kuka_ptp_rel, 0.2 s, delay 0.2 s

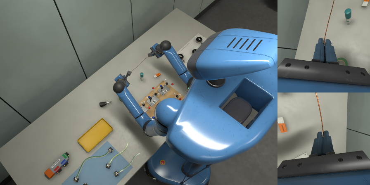R joints 5 14 108 2 -90 86, 609 -249 191, 53 0 -85, 85 1 53, 5. L joints -6 13 103 32 -80 95, 603 46 197, 47 -57 -68, -85 -8 -52, 7. Torso joints 745. Base. Camera -119 577 1608, 35 -32 -88, -71 -70 -3

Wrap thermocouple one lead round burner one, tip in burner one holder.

R: PTP_REL {A1 1.65, A2 -5.33, A3 3.61, A4 1.38, A5 4.72, A6 -1.28}
R: GRIP(0.5)
L: PTP_REL {A1 -1.67, A2 -4.49, A3 3.25, A4 -0.85, A5 3.93, A6 -2.07}
L: GRIP(0.0)
